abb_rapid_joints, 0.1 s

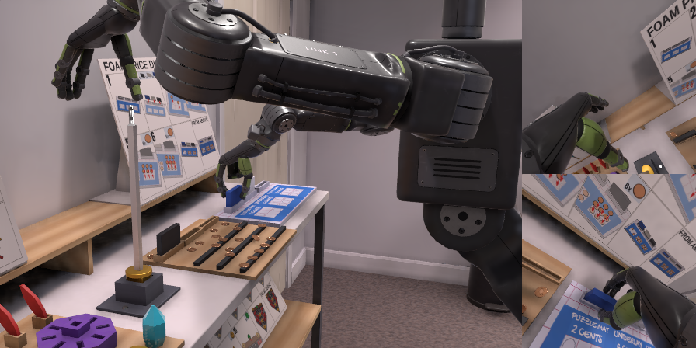R joints 53 56 -61 113 37 -74 60, 509 -251 52, 3 -1 -100, 100 -9 3, 29, tips 15 25 124, 24 69 126, 6 69 125, -10 42 64, -22 40 58. L joints 101 40 -71 91 71 -92 48, 563 190 324, 0 0 -100, -100 0 0, 96, tips 15 12 123, 21 -106 124, 4 -106 125, -13 -107 122, -28 -104 102. Torso joints 356. Base. Camera 45 958 395, 30 -93 -22, -95 -31 1
T_ROB_R: MoveAbsJ [53.3,55.9,-61.4,113.5,37.5,-74.4,60.0], vmax, fine, tool0;
T_ROB_R: g_MoveTo 29.4;
T_ROB_R: Set_thumb [15.0,24.7,124.4];
T_ROB_R: Set_index [23.8,69.0,125.7];
T_ROB_R: Set_middle [6.1,69.1,125.2];
T_ROB_R: Set_ring [-9.7,41.5,63.7];
T_ROB_R: Set_little [-21.8,39.7,58.0];
T_ROB_L: MoveAbsJ [101.5,40.0,-71.2,91.0,70.7,-92.0,47.5], vmax, fine, tool0;
T_ROB_L: g_MoveTo 96.0;
T_ROB_L: Set_thumb [15.0,12.0,123.1];
T_ROB_L: Set_index [21.1,-105.6,124.2];
T_ROB_L: Set_middle [4.0,-106.2,125.3];
T_ROB_L: Set_ring [-12.6,-106.9,121.5];
T_ROB_L: Set_little [-28.2,-104.4,102.2];
Set_torso [355.7];
Set_base [0.0,0.0,0.0];

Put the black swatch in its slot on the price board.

T_ROB_R: MoveAbsJ [53.5,55.9,-61.3,113.7,37.8,-74.8,59.9], vmax, fine, tool0;
T_ROB_R: Set_thumb [14.8,24.9,124.2];
T_ROB_R: Set_index [23.9,69.0,124.9];
T_ROB_R: Set_middle [6.0,69.8,125.3];
T_ROB_R: Set_ring [-9.7,40.6,64.7];
T_ROB_R: Set_little [-21.7,39.7,58.4];
Set_base [-0.1,0.1,0.0];
